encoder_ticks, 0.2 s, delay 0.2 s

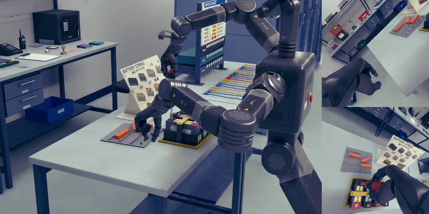R joints 133 18 -126 87 113 -72 79, 497 -90 308, -28 13 -95, 87 -39 -31, 28, tips 15 25 124, 24 67 125, 6 70 125, -10 43 56, -22 42 51. L joints 134 96 -127 128 75 -65 26, 366 371 201, 0 0 -100, -99 17 0, 6, tips 16 -32 124, 16 -62 126, 6 -43 74, -10 -40 66, -22 -39 59. Torso joints 375. Base. Camera -306 1658 792, 42 -85 -31, -90 -44 0
3559,2253,611,3034,3338,1228,2951,28,15,25,124,24,67,125,6,70,125,-10,43,56,-22,42,51,3576,3143,604,3506,2906,1313,2348,6,16,-32,124,16,-62,126,6,-43,74,-10,-40,66,-22,-39,59,375,0,0,2048

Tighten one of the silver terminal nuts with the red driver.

3522,2194,634,2948,3391,1024,3502,14,16,39,121,23,62,124,5,62,123,-10,44,55,-21,41,51,3576,3143,605,3506,2906,1313,2348,6,15,-32,124,16,-62,126,6,-43,74,-10,-40,66,-21,-39,59,374,0,0,2048
